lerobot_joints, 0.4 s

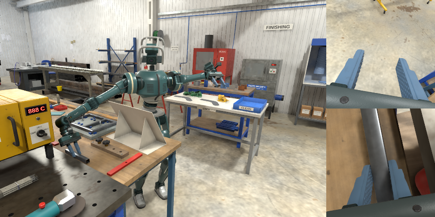R joints 8 65 8 48 -87 74 -74, 401 -667 23, 48 25 -84, 46 -89 0, 25. L joints 118 72 -93 116 -106 60 40, 535 290 396, 83 -17 -53, -19 -98 2, 49. Torso joints 433. Base. Camera 1560 -725 619, -84 46 -28, 48 88 2
{"right_j1.pos": 7.5, "right_j2.pos": 65.4, "right_j3.pos": 7.5, "right_j4.pos": 48.3, "right_j5.pos": -87.2, "right_j6.pos": 73.7, "right_j7.pos": -73.8, "right_grip.pos": 23, "left_j1.pos": 117.8, "left_j2.pos": 72.0, "left_j3.pos": -92.7, "left_j4.pos": 115.7, "left_j5.pos": -105.5, "left_j6.pos": 59.7, "left_j7.pos": 40.2, "left_grip.pos": 45, "t1.pos": 433.2, "forward.pos": 0.0, "left.pos": 0.0, "turn_left.pos": 0.0}

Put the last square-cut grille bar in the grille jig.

{"right_j1.pos": 2.8, "right_j2.pos": 67.3, "right_j3.pos": 13.1, "right_j4.pos": 53.3, "right_j5.pos": -87.3, "right_j6.pos": 75.7, "right_j7.pos": -69.7, "right_grip.pos": 0, "left_j1.pos": 117.7, "left_j2.pos": 72.2, "left_j3.pos": -92.8, "left_j4.pos": 115.9, "left_j5.pos": -105.6, "left_j6.pos": 59.6, "left_j7.pos": 40.2, "left_grip.pos": 45, "t1.pos": 434.4, "forward.pos": 0.0, "left.pos": -0.1, "turn_left.pos": 0.0}
